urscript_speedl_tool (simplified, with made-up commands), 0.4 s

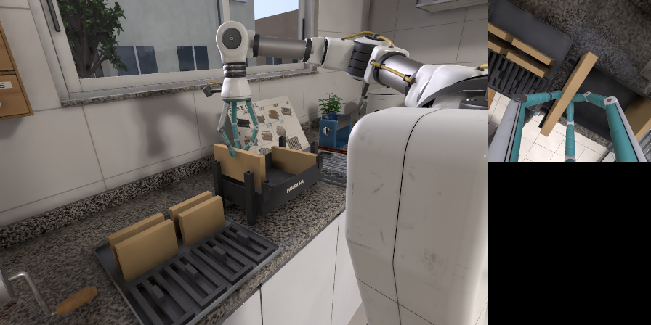R -29 227 691, -2 100 -2, 71 3 70, 12, tips 0 -22 199, 6 5 196, -6 5 197. Base. Camera 421, -2 35 94, 100 7 0

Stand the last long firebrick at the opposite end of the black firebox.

speedl(in_tool([0.000, -0.002, 0.003, 0.02, 0.00, 0.00]), a=5)
rq_move(255)
set_thumb([0.000, 0.000, 0.000])
set_index([0.000, 0.000, 0.000])
set_middle([0.000, 0.000, 0.000])
set_base([0.000, 0.000, 0.000])
